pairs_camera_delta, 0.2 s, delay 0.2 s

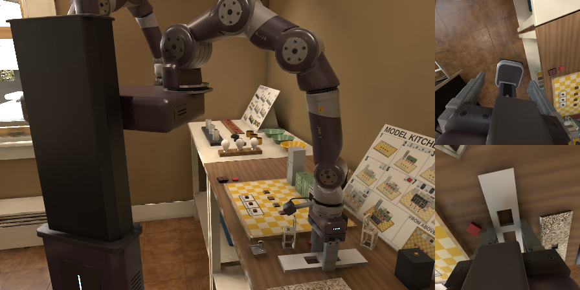R 257 274 757, 1 96 28, 12 28 -95, 54. L -213 -127 1300, 2 96 28, 94 8 -33, 94. Base. Camera 493, -2 -96 -28

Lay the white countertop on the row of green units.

R: position x=-1 y=-42 z=-12 rotation rx=+0.0 ry=+0.0 rz=-0.1 grip=-13 | L: position x=+0 y=+0 z=+0 rotation rx=+0.0 ry=+0.0 rz=-0.1 | base forward=+0 left=+0 turn_left=+0.0
